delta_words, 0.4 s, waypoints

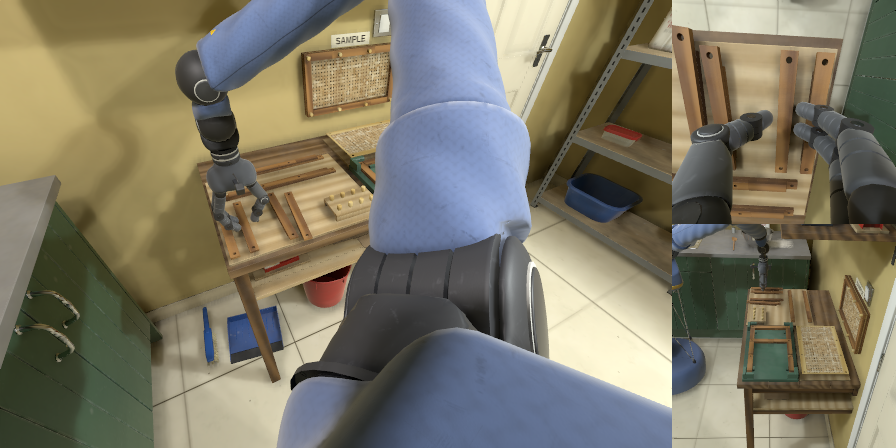R -243 520 596, 1 100 0, -90 1 -44, 29, tips 0 -26 176, 15 25 178, -15 25 178. Base. Head -63 42. Camera 583, 0 67 74, 100 0 0

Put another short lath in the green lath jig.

R right 1 down 34 near 1 tipleft 1t500500500i500500500m500500500 B500500500
